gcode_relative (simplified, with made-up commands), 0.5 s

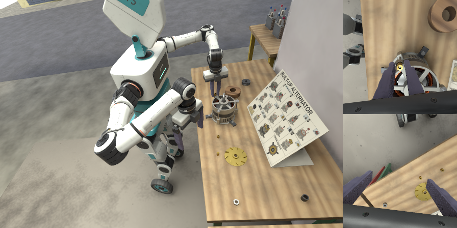R 359 -299 248, 0 0 -100, 40 91 0, 128. L 404 120 133, 0 0 -100, 90 45 0, 22. Base. Camera 521 -756 887, -32 63 -71, 94 29 -16

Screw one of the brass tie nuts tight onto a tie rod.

T2 G91 G1 X0.0 Y0.0 Z0.0 A0.0 B0.0 C22.3 S22.1
